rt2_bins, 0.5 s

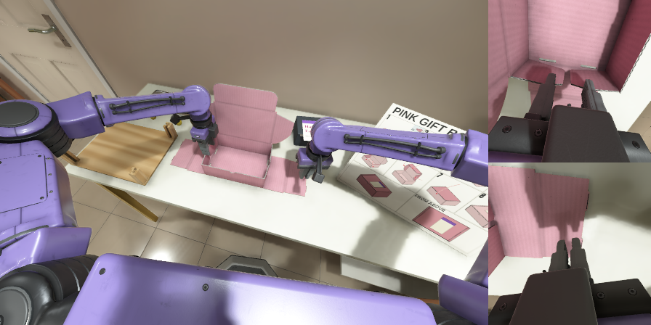R 464 -163 62, 1 2 -100, 11 -99 -1, 9. L 527 195 81, -2 0 -100, -99 15 2, 41. Base. Head 7 56. Camera 118 7 617, 55 7 -83, 12 -99 0

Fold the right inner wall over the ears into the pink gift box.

0 132 103 115 126 129 88 255 128 128 128 128 128 128 141 128 128 128 128 128
